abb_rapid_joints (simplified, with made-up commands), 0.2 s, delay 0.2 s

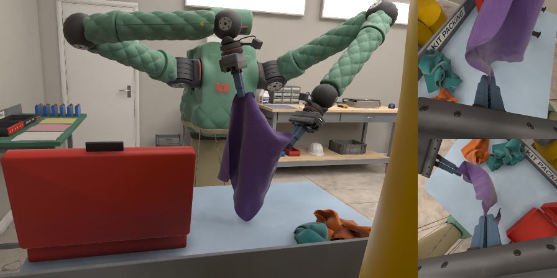R joints 112 49 -97 117 108 -76 10, 684 -128 428, 8 25 -96, 84 -54 -8, 3. L joints 130 34 -146 122 135 -7 -41, 691 55 268, 22 -65 -73, -97 -23 -9, 2. Torso joints 762. Base. Camera 1623 -450 504, -95 23 -22, 22 97 4
T_ROB_R: MoveAbsJ [111.8,48.9,-97.4,116.7,108.0,-76.3,10.2], v10, fine, tool0;
T_ROB_R: g_MoveTo 2.6;
T_ROB_L: MoveAbsJ [129.6,34.4,-145.5,122.3,135.5,-7.2,-40.8], v10, fine, tool0;
T_ROB_L: g_MoveTo 1.9;
Set_torso [761.9];
Set_base [0.0,0.0,0.0];

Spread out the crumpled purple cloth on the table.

T_ROB_R: MoveAbsJ [107.8,51.9,-96.4,117.2,107.4,-72.5,-3.2], v100, fine, tool0;
T_ROB_R: g_MoveTo 0.7;
T_ROB_L: MoveAbsJ [132.9,32.6,-143.5,119.7,128.9,-23.2,-34.0], v80, fine, tool0;
T_ROB_L: g_MoveTo 0.0;
